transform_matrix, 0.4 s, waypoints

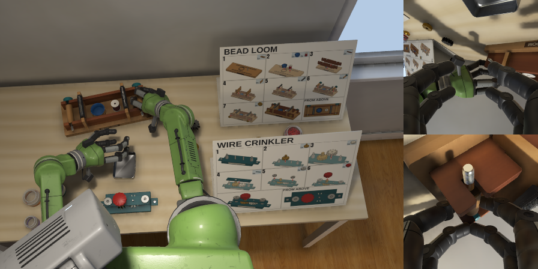R 678 -133 58, 73 37 -57, 3 82 57, 16, tips 18 -16 146, 18 16 146, -18 4 142, -18 -7 142. L 503 -36 124, 40 -75 -53, 72 61 -33, 40, tips 18 28 147, 18 -28 147, -18 -28 146, -18 28 147. Base. Camera -61 -158 1469, 36 -9 -93, -25 -97 0
right matrix: -0.679 0.027 0.734 0.678 0.434 0.820 0.372 -0.133 -0.592 0.571 -0.569 0.058; gripper: 0.016; thumb: 0.018 -0.016 0.146; index: 0.018 0.016 0.146; middle: -0.018 0.004 0.142; ring: -0.018 -0.007 0.142
left matrix: -0.571 0.718 0.398 0.503 0.250 0.614 -0.749 -0.036 -0.782 -0.328 -0.530 0.124; gripper: 0.040; thumb: 0.018 0.028 0.147; index: 0.018 -0.028 0.147; middle: -0.018 -0.028 0.146; ring: -0.018 0.028 0.147
base: 0.000 0.000 0.000

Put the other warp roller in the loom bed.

right matrix: -0.680 0.027 0.733 0.678 0.434 0.821 0.372 -0.133 -0.591 0.571 -0.569 0.057; gripper: 0.018; thumb: 0.018 -0.017 0.146; index: 0.018 0.017 0.146; middle: -0.018 0.005 0.142; ring: -0.018 -0.008 0.142
left index: 0.018 -0.027 0.147; middle: -0.018 -0.027 0.146
